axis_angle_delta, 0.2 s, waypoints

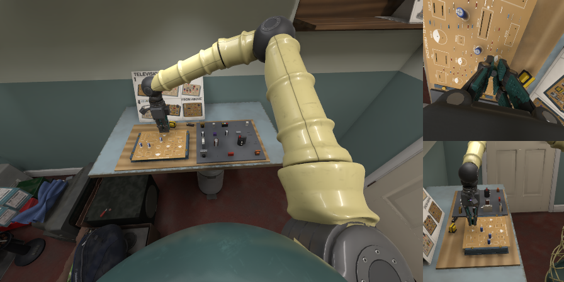R 789 -64 90, -1 0 -100, 93 -37 -1, 11. Camera 124 -34 628, 63 -29 -72, -42 -91 0

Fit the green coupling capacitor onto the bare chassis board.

position: 1.2 0.9 -1.3; rotation: 0.15 -0.32 -0.94 0.4; gripper: 0.0
